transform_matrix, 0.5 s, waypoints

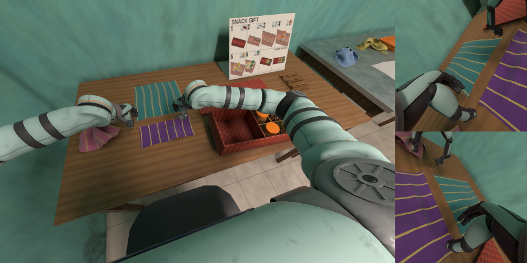R 513 -78 66, 0 -1 -100, 91 41 0, 44, tips 12 11 105, 18 68 105, 3 67 106. L 520 125 76, 0 0 -100, -95 30 0, 46, tips 13 -10 105, 18 -69 106, 3 -69 105. Base. Head -17 52. Camera 134 -22 543, 48 -18 -86, -29 -96 4
right matrix: -0.414 0.910 -0.002 0.513 0.910 0.414 -0.005 -0.078 -0.004 -0.004 -1.000 0.066; gripper: 0.044; thumb: 0.012 0.011 0.105; index: 0.018 0.068 0.105; middle: 0.003 0.067 0.106
left matrix: -0.302 -0.953 0.000 0.520 -0.953 0.302 0.002 0.125 -0.002 0.000 -1.000 0.076; gripper: 0.046; thumb: 0.013 -0.010 0.105; index: 0.018 -0.069 0.106; middle: 0.003 -0.069 0.105
base: 0.000 0.000 0.000
head: -0.300 0.902

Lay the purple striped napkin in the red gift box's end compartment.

right matrix: -0.842 0.539 -0.007 0.496 0.539 0.842 -0.003 -0.042 0.004 -0.006 -1.000 0.062; thumb: 0.013 0.011 0.105; index: 0.018 0.068 0.106; middle: 0.003 0.068 0.106
left matrix: -0.612 -0.791 -0.003 0.518 -0.791 0.612 -0.003 0.160 0.004 0.000 -1.000 0.093
